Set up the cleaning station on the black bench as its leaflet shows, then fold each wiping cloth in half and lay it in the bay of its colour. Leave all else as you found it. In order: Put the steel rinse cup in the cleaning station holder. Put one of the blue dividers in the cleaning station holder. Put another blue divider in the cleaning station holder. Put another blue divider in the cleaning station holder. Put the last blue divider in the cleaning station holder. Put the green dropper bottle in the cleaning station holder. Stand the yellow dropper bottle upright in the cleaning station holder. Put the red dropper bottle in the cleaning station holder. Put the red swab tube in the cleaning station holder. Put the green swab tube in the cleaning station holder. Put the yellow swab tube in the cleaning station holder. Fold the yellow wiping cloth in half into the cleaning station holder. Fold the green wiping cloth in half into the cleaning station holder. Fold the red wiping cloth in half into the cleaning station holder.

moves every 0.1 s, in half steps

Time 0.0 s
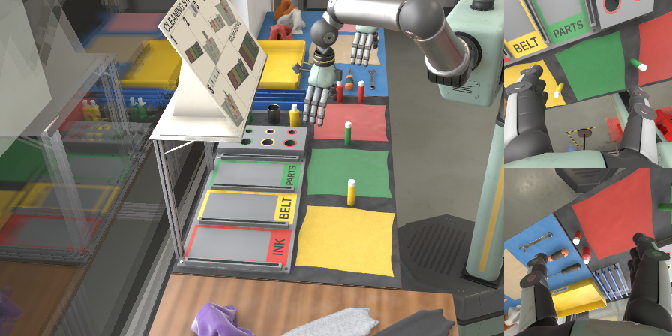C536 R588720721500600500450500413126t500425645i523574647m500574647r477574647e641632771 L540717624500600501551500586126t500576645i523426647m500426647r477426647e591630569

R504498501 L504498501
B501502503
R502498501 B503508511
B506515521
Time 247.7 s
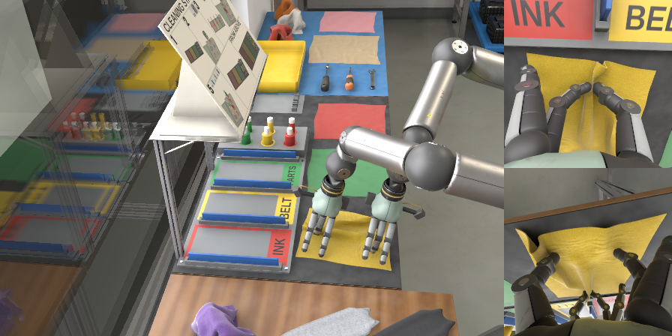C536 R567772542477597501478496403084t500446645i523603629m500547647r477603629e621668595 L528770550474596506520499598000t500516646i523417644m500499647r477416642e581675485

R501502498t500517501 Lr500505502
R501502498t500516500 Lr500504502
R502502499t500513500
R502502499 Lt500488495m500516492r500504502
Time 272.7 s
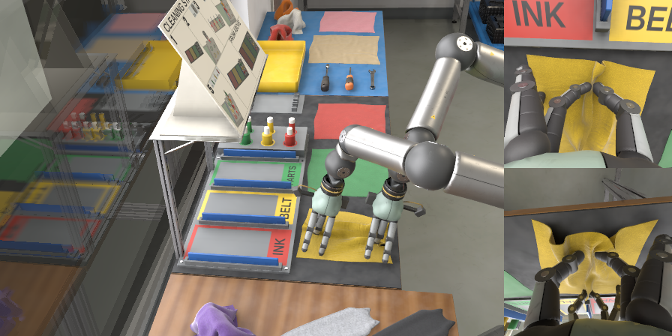C536 R567771543476597505485501401018t500483645i523597634m500518646r477595635e622664592 L528769550475597505520500598000t500516646i523413641m500498647r477422645e581675486

R502496494i500504496r500506495
R501498498498500501500r500506495
Ri500503497r500506495
Rr500504496
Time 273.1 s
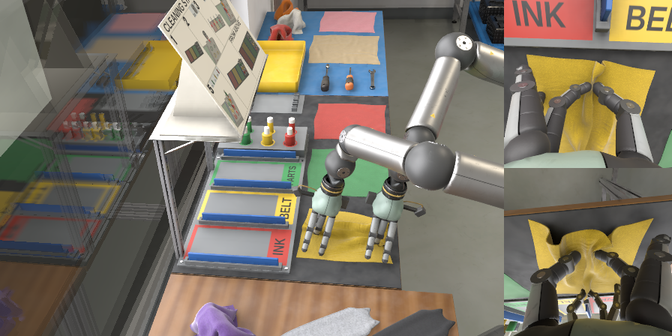C536 R567771543476597503485499401021t500480645i523596635m500518646r477601631e622664593 L528769550475597505520500598000t500516646i523413641m500498647r477422645e581675486

Rr500503498
hold
Ri500505496
R502496501t500497500m500503500
R502488501t500494500i500505496m500507500
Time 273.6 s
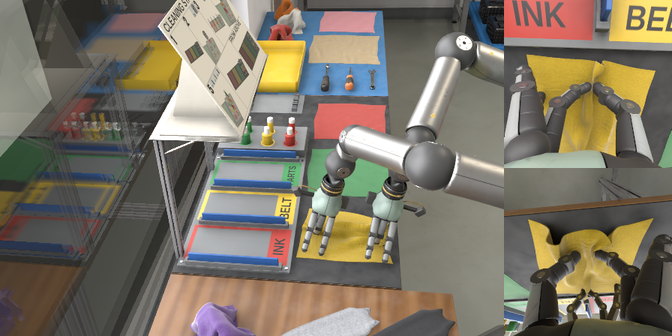C536 R567771543476597503485499401022t500479645i523598634m500519646r477602630e622664593 L528769550475597505520500598000t500516646i523413641m500498647r477422645e581675486

R502478501t500492500i500504496m500508500
R501472502i500504497m500506500
R501474504i500504497
R500482506
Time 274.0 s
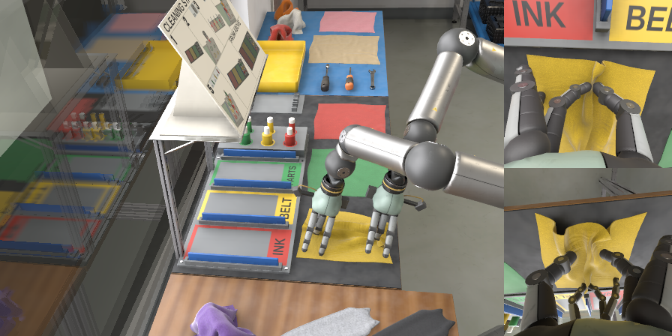C536 R567766543476597503485499401036t500472645i523602630m500526647r477602630e623661594 L528769550475597505520500598000t500516646i523413641m500498647r477422645e581675486

R500488508i500501499
R502494507i500501499
R503498505
hold
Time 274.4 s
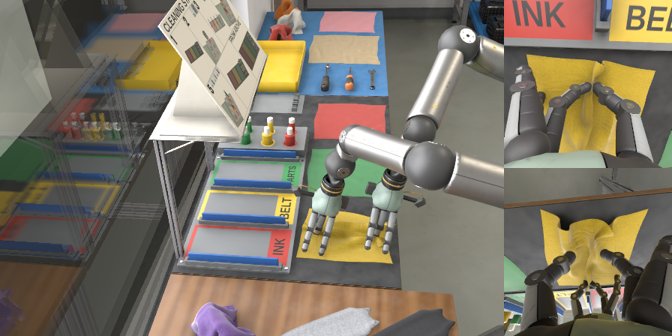C536 R567765545476597503485499401038t500471645i523601630m500527647r477602630e624661595 L528769550475597505520500598000t500516646i523413641m500498647r477422645e581675486

hold
hold
R505498518493502502500
R506500535488502505500
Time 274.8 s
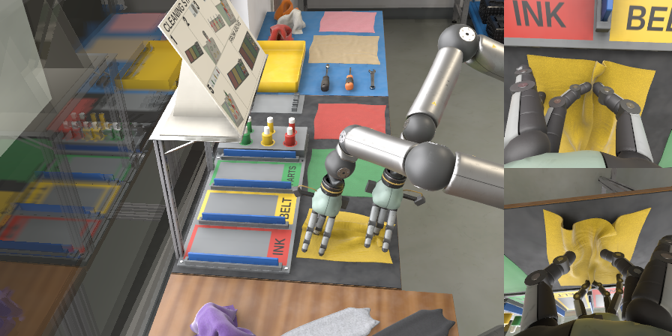C536 R567765547475597500484496401038t500471645i523601630m500527647r477602630e625661598 L528769550475597505520500598000t500516646i523413641m500498647r477423645e581675486

R507504546486500504500e519504569
R507508544486500504500
R504514528491500503500
R502520513
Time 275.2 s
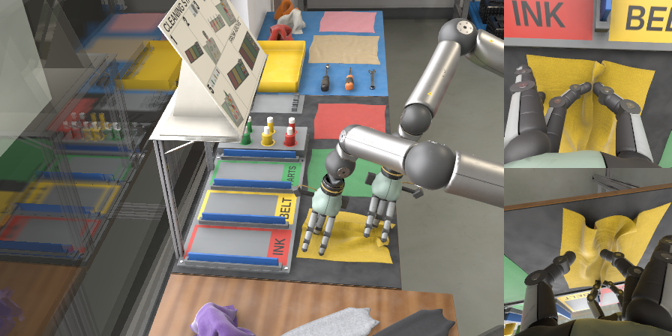C536 R568768555472596492485487402038t500471645i523601630m500527647r477602630e628662611 L528769550475597505520500598000t500516646i523413641m500498647r477422645e581675486

R501518502
R502512501
R502506501
hold
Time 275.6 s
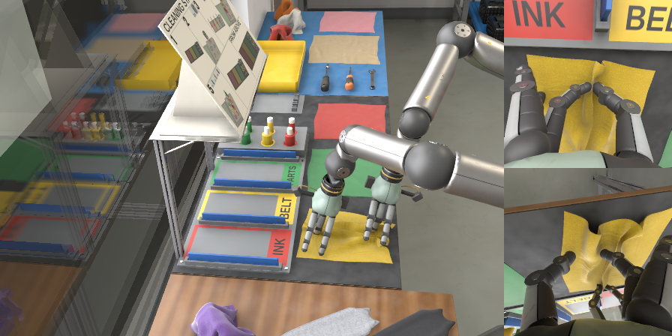C536 R568770555473596492485488402038t500471645i523601630m500527647r477602630e628665612 L528769550475597505520500598000t500516646i523413641m500498647r477422645e581675486

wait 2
R502500499
R502502499
R502504501
hold
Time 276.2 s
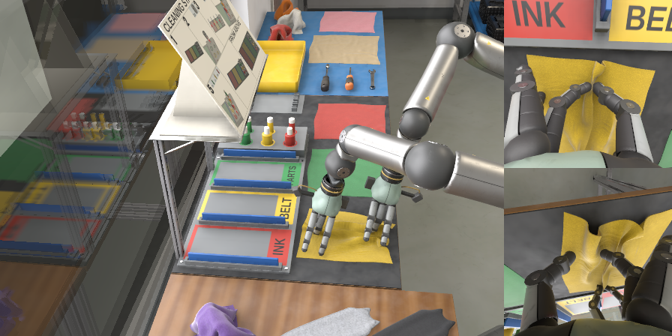C536 R568771555473596492485488402038t500471645i523601630m500527647r477602630e628665612 L528769550475597505520500598000t500516646i523413641m500498647r477422645e581675486

R501502509
R501502517
R502502521
R501502523t500498501
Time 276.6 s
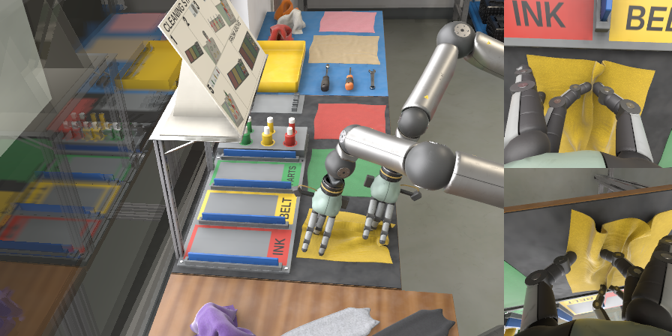C536 R568771558472596492485488402036t500473644i523601630m500527647r477602630e628665614 L528769550475597505520500598000t500516646i523413641m500498647r477422645e581675486

R501502523
R501502523
R502502521t500496501
R501502523t500495502
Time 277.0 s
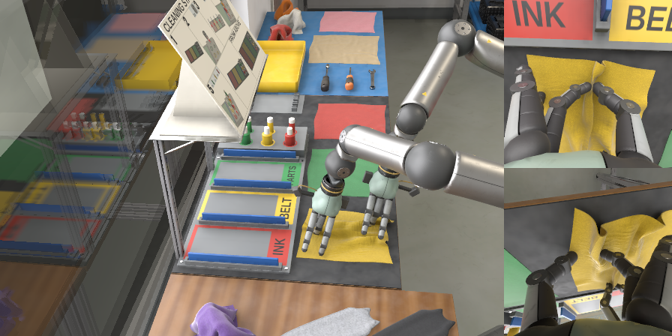C536 R568771562472596492485488402035t500474644i523601630m500527647r477602630e630665617 L528769550475597505520500598000t500516646i523413641m500498647r477422645e581675486

R501502523t500494502
R501504523t500493502
R501504523
R501504525t500492502
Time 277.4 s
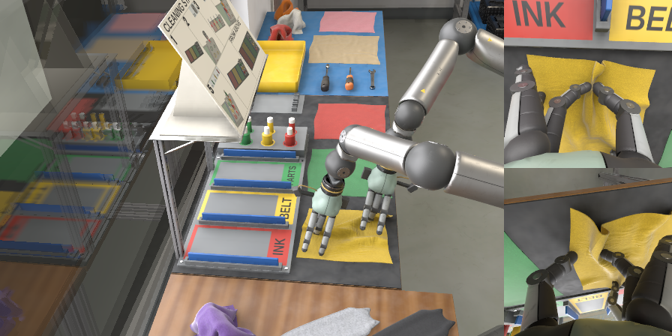C536 R568771567472596492485488402035t500474644i523601630m500527647r477602630e632666620 L528769550475597505520500598000t500516646i523413641m500498647r477422645e581675486

R501502525t500491502
R501502523
R502504515t500491501
Rt500491501
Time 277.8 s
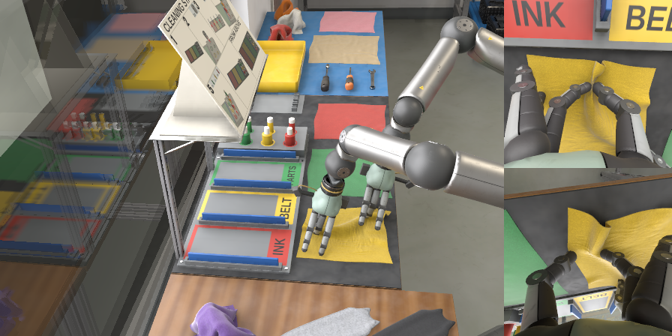C536 R567771571472596492485487402036t500473645i523601630m500527647r477602630e633666623 L528769550475597505520500598000t500516646i523413641m500498647r477422645e581675486

Lm500515492
Lt500487495m500517491
R503502503t500490501m500502500 Lt500489496m500514493
R503494503t500485501m500505500
R505486497t500481500m500509500
